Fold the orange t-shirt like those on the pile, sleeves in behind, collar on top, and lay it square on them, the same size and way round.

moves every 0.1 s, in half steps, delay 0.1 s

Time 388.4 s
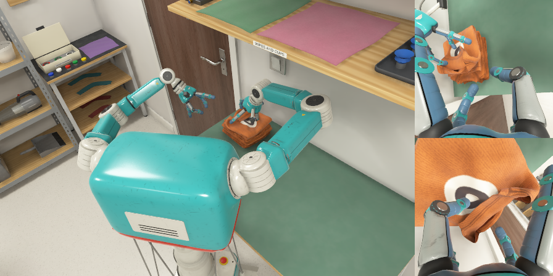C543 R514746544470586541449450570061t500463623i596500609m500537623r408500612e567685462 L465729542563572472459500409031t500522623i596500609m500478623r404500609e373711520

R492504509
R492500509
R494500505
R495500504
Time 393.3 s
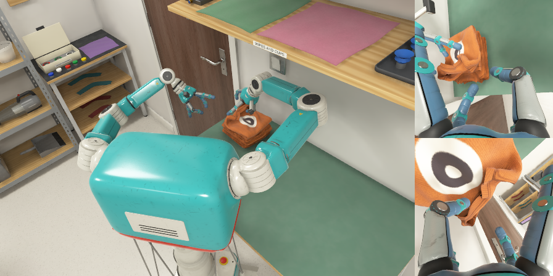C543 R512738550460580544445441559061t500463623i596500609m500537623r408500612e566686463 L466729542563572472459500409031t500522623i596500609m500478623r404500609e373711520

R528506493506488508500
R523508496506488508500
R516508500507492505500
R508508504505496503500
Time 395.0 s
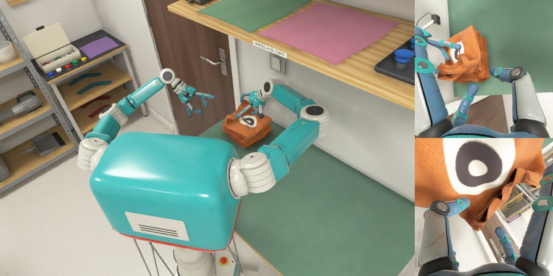C543 R516744554450574544444433548061t500463623i596500609m500537623r408500612e566696463 L465729542563572472459500409031t500522623i596500609m500478623r404500609e373711520

R488500507
R488500507
R486500512
R485500513
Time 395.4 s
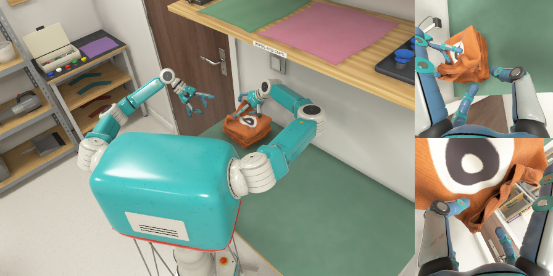C543 R513744556450574544444433549061t500463623i596500609m500537623r408500612e563697465 L465729542563572472459500409031t500522623i596500609m500478623r404500609e373711520

R482498513
R482498513
R480496514
R479496515e478494518
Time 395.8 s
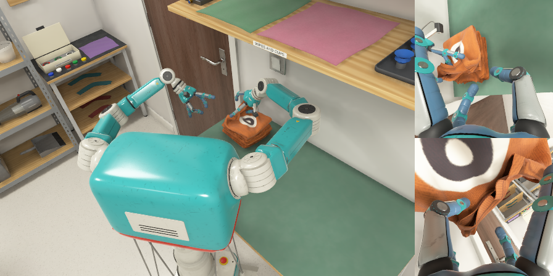C543 R510745559450574544444433549061t500463623i596500609m500537623r408500612e560697467 L465729542563572472459500409031t500522623i596500609m500478623r404500609e373711520

R479496515
R479496515
R480492514
R479490512
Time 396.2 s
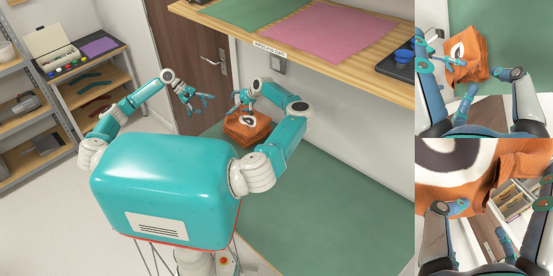C543 R505745563449574544444433548061t500463623i596500609m500537623r408500612e554697472 L465729542563572472459500409031t500522623i596500609m500478623r404500609e373711520

R479490512
R477494514
R477496514
R479500512
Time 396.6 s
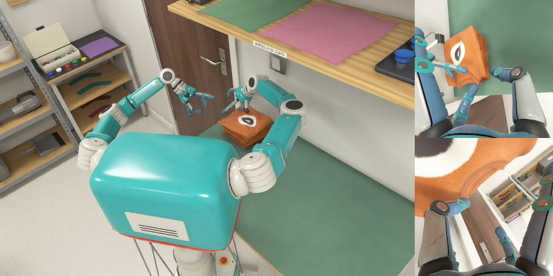C543 R500744566449574544444433549061t500463623i596500609m500537623r408500612e550697475 L465729542563572472459500409031t500522623i596500609m500478623r404500609e373711520

R482500510
R484502508
R485504507
R488506507
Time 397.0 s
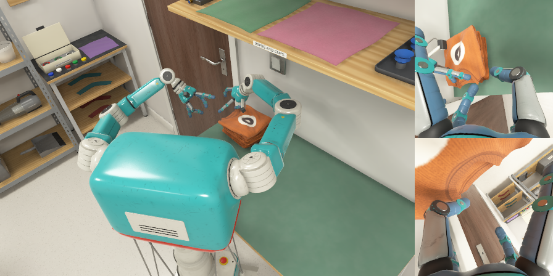C543 R497745569449574544444433549061t500463623i596500609m500537623r408500612e545698477 L465729542563572472459500409031t500522623i596500609m500478623r404500609e373711520

R490506506
R491506505
R493504504
hold
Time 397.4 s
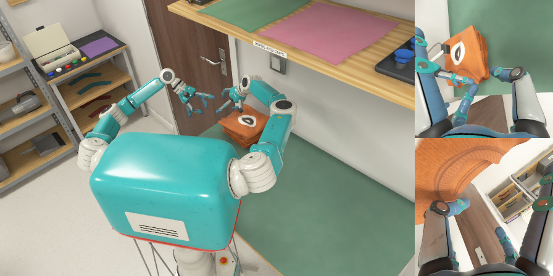C543 R495746571449574544444433549061t500463623i596500609m500537623r408500612e542699478 L465729542563572472459500409031t500522623i596500609m500478623r404500609e373711520

hold
hold
hold
R499490498
R500484497499498498500
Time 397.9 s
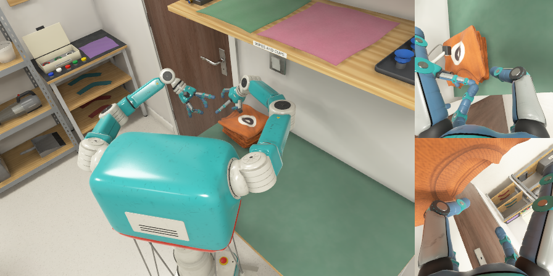C543 R494747571449574544444433549061t500463623i596500609m500537623r408500612e542699478 L465729542563572472459500409031t500522623i596500609m500478623r404500609e373711520

R500476497496496495500
R502474496495496494500
R502470496495496494500
R505470493495496494500
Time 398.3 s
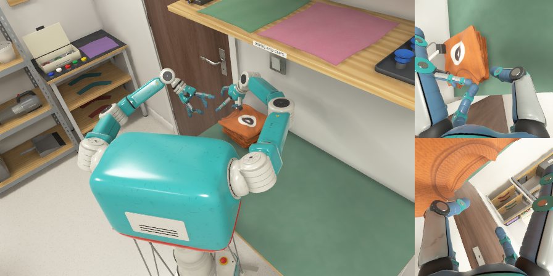C543 R494742570451577540440436549061t500463623i596500609m500537623r408500612e541695479 L465729542563572472459500409031t500522623i596500609m500478623r404500609e373711520

R505466491494496492500
R507466489494496490500
R510466487493494485500
R512466483491490479500e485454504
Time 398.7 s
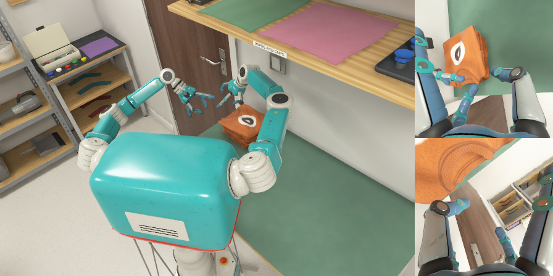C543 R496736569455582535435443550061t500463623i596500609m500537623r408500612e540690480 L465729542563572472459500409031t500522623i596500609m500478623r404500609e373711520

R515464480489490475500e482456507
R518464477490490472500e487462500
R524468472490490472500e493466501
R530468470491490474500e500462497
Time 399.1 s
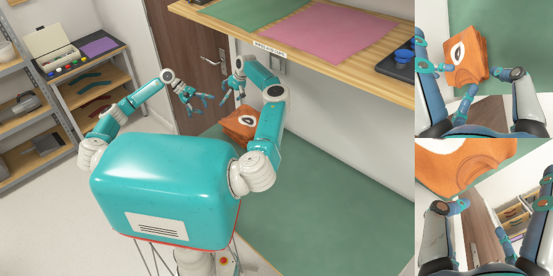C543 R500730564469592526422460548061t500463623i596500609m500537623r408500612e537681480 L465730542563572472459500409031t500522623i596500609m500478623r404500609e373711520

R530470467489492475500
R532472463489492475500
R535472463489492475500
R536476462491492476500
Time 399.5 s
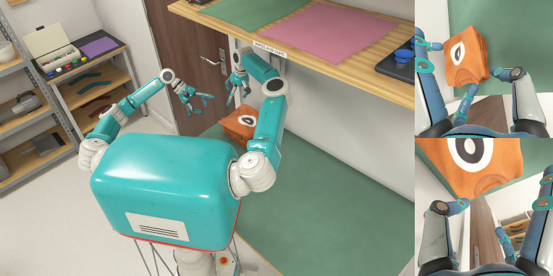C543 R506725558484597519414477546061t500463623i596500609m500537623r408500612e539675479 L465729542563572472459500409031t500522623i596500609m500478623r404500609e373711520

R536476462491492479500
R536480462492492481500
R533484465493492482500
R530484467494494484500
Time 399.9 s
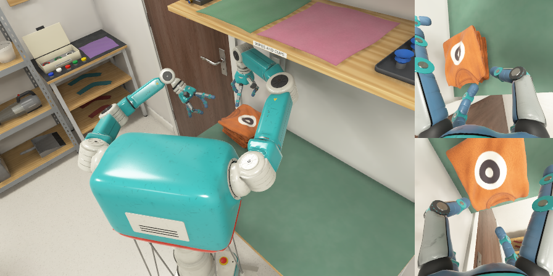C543 R516720549500599511409496541061t500463623i596500609m500537623r408500612e544669476 L465729542563572472459500409031t500522623i596500609m500478623r404500609e373711520

R524488472494496487500
R520490478494496490500
R513494487
hold
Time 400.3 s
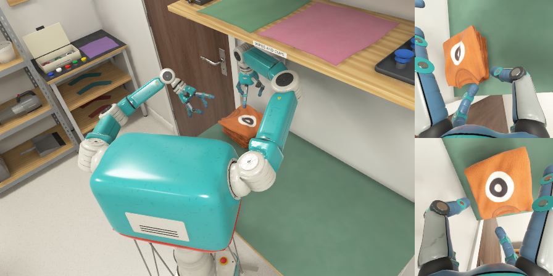C543 R521719544508599508407505538061t500463623i596500609m500537623r408500612e546667474 L465729542563572472459500409031t500522623i596500609m500478623r404500609e373711520

hold
hold
Rt500499501i499500501m500502501r497500498
Rt500490503i494500505m500510503r502500502
R499496498t500480503i486500510m500523503r511500507
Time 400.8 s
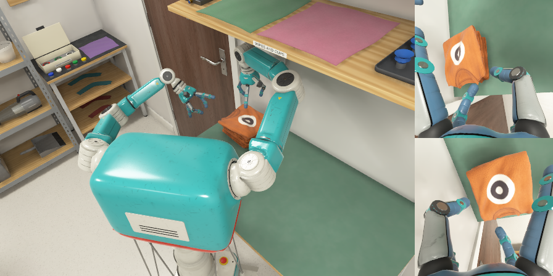C543 R521718544509599507407506537065t500461624i595500610m500539624r407500611e546667474 L465729542563572472459500409031t500522623i596500609m500478623r404500609e373711520

Rt500471500i480500513m500531500r518500511
Rt500473497i481500510m500527497r518500509
Rt500483497r512500506
Rt500492498i494500503
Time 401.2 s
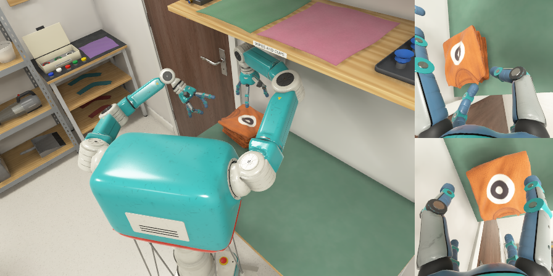C543 R521718544509599507407506537126t500430624i575500622m500570624r425500622e546667474 L465729542563572472459500409031t500522623i596500609m500478623r404500609e373711520

Rt500497499r502500501
hold
R497500497t500509500i490500500m500492500r509500500
R495508497500496500500t500509501i493500502m500494502r506500502
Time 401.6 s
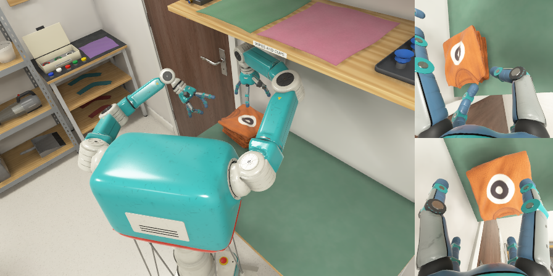C543 R521719544509599507407505537126t500429623i571500624m500571623r429500623e546667474 L465729542563572472459500409031t500522623i596500609m500478623r404500609e373711520

R492516496498494501500t500516504i476500505m500475505r524500505
R488520495497492503500t500502499i498500499m500497499r503500499
R488524495497490503500m500500498r500500498e500506503
R488526495497488503500m500506496r494500496e500508503
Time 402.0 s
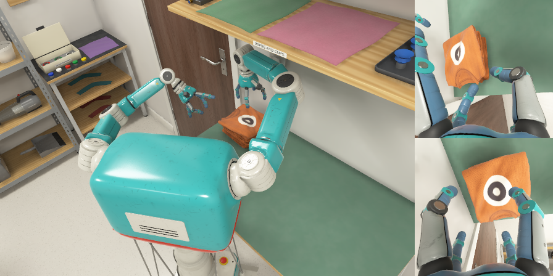C543 R519723543507600506405505532108t500438624i560500625m500559625r441500625e546669474 L465729542563572472459500409031t500522623i596500609m500478623r404500609e373711520

R485528494497486503500t500500499i502500498m500503498r498500498
R485534494495486504500t500514502i480500501m500479501r521500501
R489532496495486504500t500502500i499500500m500499500r501500500
R492532496495484504500m500502500
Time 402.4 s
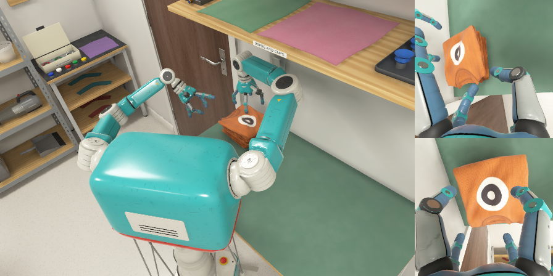C543 R516730543505600504403504523098t500443624i555500624m500554624r446500624e546671475 L465730542563572472459500409031t500522623i596500609m500478623r404500609e373711520

R493532498495486504500
R493532498497490503500
R496532498498492501500
R497530497498494501500
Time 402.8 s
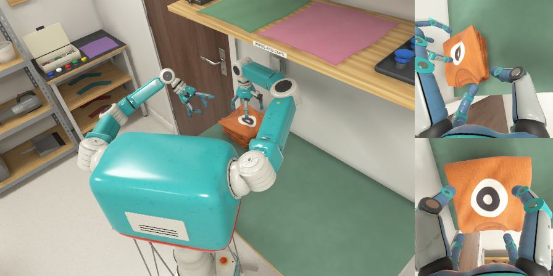C543 R515738542502600501401502513109t500439623i562500624m500561624r439500623e545677477 L465729542563572472459500409031t500522623i596500609m500478623r404500609e373711520

R499526498
R499526498500496500500
R499522498
R499520498501498502500
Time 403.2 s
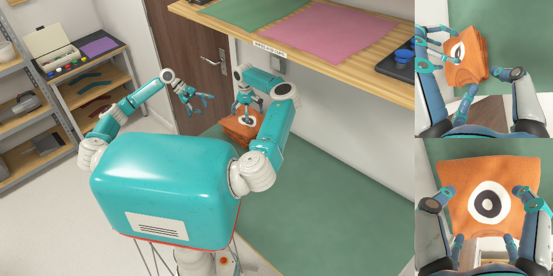C543 R515744542502600500401502510109t500439623i562500624m500561624r439500623e545681477 L465729542563572472459500409031t500522623i596500609m500478623r404500609e373711520

R499516498500498503500
R499510498
R499506498500498500500
hold
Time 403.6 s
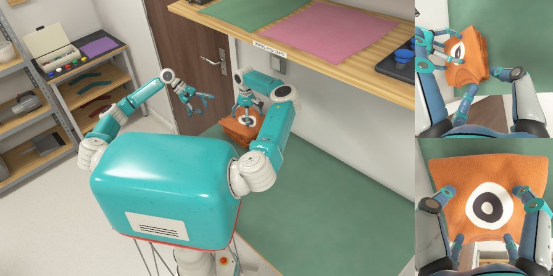C543 R514747543500600500400500509109t500439623i562500624m500561624r439500623e545683477 L465729542563572472459500409031t500522623i596500609m500478623r404500609e373711520

hold
hold
R499498498
R499502498
R500506497
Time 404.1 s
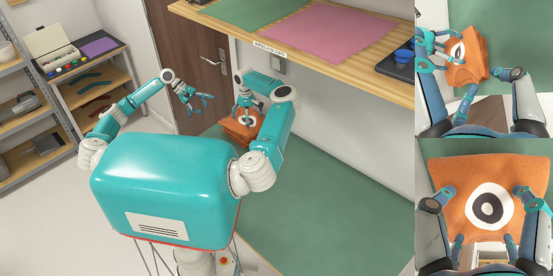C543 R514748542501600500400501509109t500439623i562500624m500561624r439500623e545683478 L465729542563572472459500409031t500522623i596500609m500478623r404500609e373711520

R500508497
R502506499
R500506500
R499506498e495498504
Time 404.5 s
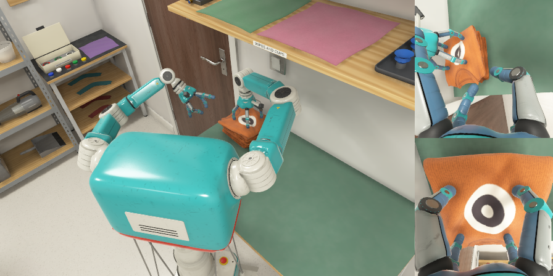C543 R515750543501600500400501509109t500439623i562500624m500561624r439500623e545685478 L465729542563572472459500409031t500522623i596500609m500478623r404500609e373711520

R499506498
R499504498
R500506497
R500506497
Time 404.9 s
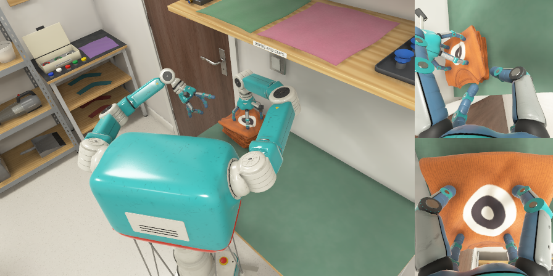C543 R514752542501600500400501509109t500439623i562500624m500561624r439500623e544685478 L465729542563572472459500409031t500522623i596500609m500478623r404500609e373711520

R499506498
R499504498
hold
hold
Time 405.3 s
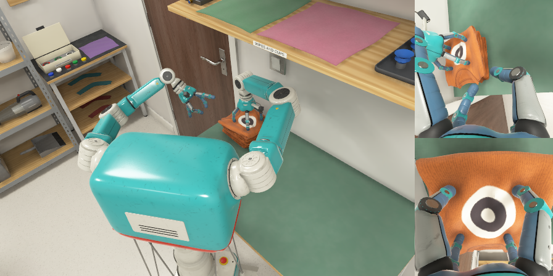C543 R514753542500600500400500509109t500438623i562500624m500561624r439500623e544686478 L465729542563572472459500409031t500522623i596500609m500478623r404500609e373711520

hold
R500498497500502500500m500501499
R502498496500504500500
R502498496500504500500
R501498494500506500500
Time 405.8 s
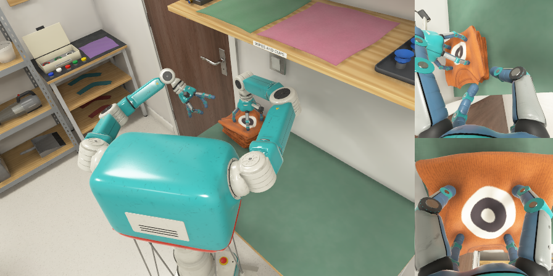C543 R515754542500600500401500511110t500439623i562500624m500562623r439500623e545685478 L465729542563572472459500409031t500522623i596500609m500478623r404500609e373711520

R502498493500508500500
R503498495500508500500
R503498495500508500500
R502500493500506500500
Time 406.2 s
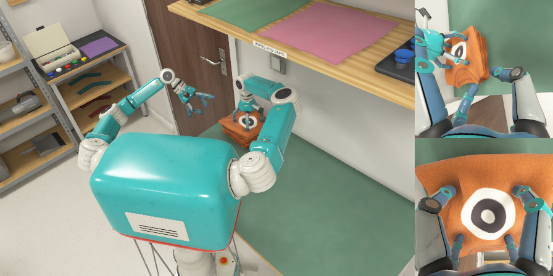C543 R515754541500600500401500516111t500439623i562500624m500562623r439500623e546685477 L465729542563572472459500409031t500522623i596500609m500478623r404500609e373711520

R502500493500506500500
R502498493499506498500m500499501
R503498495499506498500
R502498496502504499500i500500499
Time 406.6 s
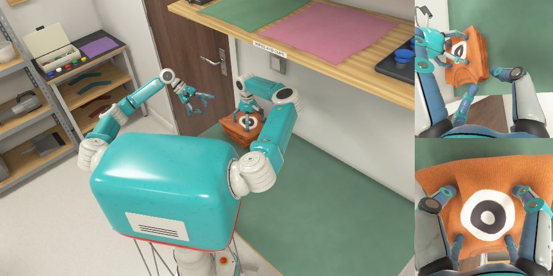C543 R516754540501600500402501520111t500439623i562500624m500563623r439500623e547685477 L465729542563572472459500409031t500522623i596500609m500478623r404500609e373711520

hold
R500498497500502500500
Rt500499500m500498501
Rm500497501
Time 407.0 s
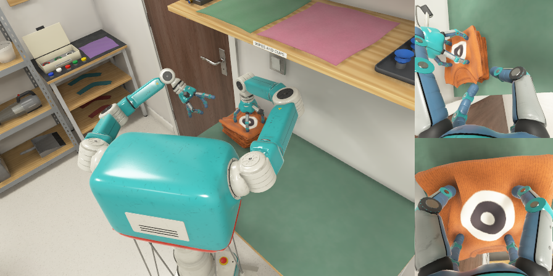C543 R516754540501600500402501522112t500438623i561500623m500563623r439500623e547685477 L465729542563572472459500409031t500522623i596500609m500478623r404500609e373711520

Rt500497500i503500500m500500501r497500500 Lt500502500m500498499
R500494497t500488500i513500500m500509501r489500500 L497496497t500511500m500489499
R500488497t500487499i515500499m500511500r489500500 L496494495t500519500m500481500
R499484498t500487498i514500498m500511499 L493492495501500502500t500525500m500474500
R499482498t500495499i503500500 L493492495t500527500m500471500
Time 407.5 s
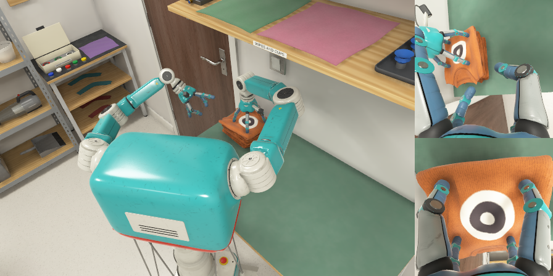C543 R516752540501600500402501522126t500425622i576500622m500574623r428500623e547684476 L465729541563572472459500409062t500539623i596500609m500463623r404500609e372711520

R499478498t500501501i498500501m500500499 L492492494503498503500t500528500m500470500
R500474500t500504501i495500501m500497500 L491490492t500523501m500473500
R499472498i497500501m500497500 L488490492501500504500
R499472498t500502500 L488490492501500504500t500508499m500491499
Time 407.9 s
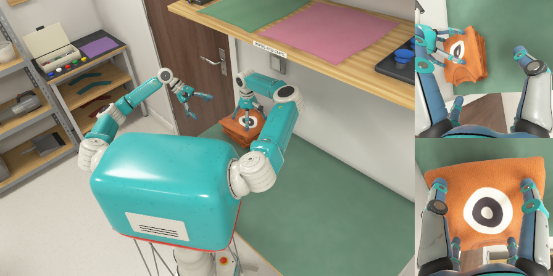C543 R516748540501600500402501522126t500427623i573500623m500573623r427500623e548682476 L463728540562574473460500408125t500569624i596500609m500430624r404500609e370710520

R499468498 L488488492t500504499
R502464499 L488488492503500503500
R503462495501500502500 L488488492501500504500
R505460491e511476491 L488488492501498504500
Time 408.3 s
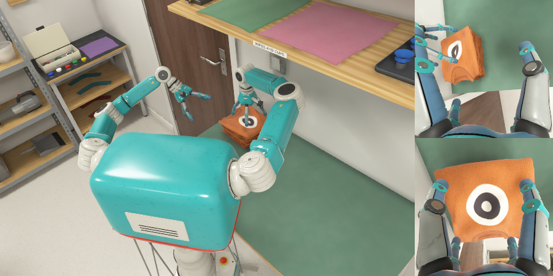C543 R516742540501600500402501522126t500427623i573500623m500573623r427500623e548680476 L461726539560576474460500408126t500573623i596500609m500428623r404500609e368709520

R510458484501500502500e517470486 L487486490503498503500
R513454478503500503500 L484486490504498505500
R518458475 L487488490
R519458473503500503500 L488488492501500504500
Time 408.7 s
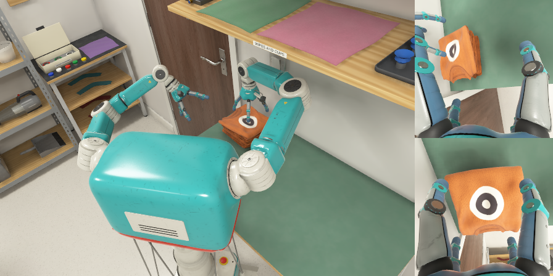C543 R519732536499600502402498522126t500427623i573500623m500573623r427500623e554673471 L457724537558578477461501408126t500573623i596500609m500428623r404500609e365706520

R518462472 L485488492501500504500
R520466471503500503500 L485486492502500506500
R520470468503502503500 L487486490
R524472467503502503500 L488488489503498503500
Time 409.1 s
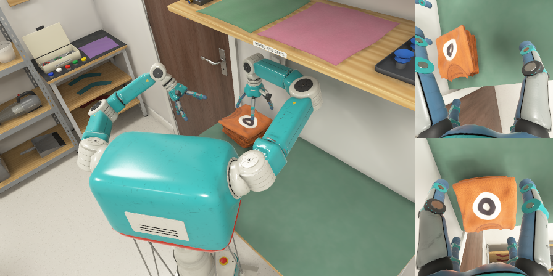C543 R523725530497600504403496522126t500427623i573500623m500573623r427500623e561669465 L455721536555580477462500408126t500573623i596500609m500428623r404500609e363704520

R525474464504500502500 L488490492503498503500
R525476464504500502500 L488490492501500504500
R525480464 L488488492501500504500
R523484465501502502500 L489490493
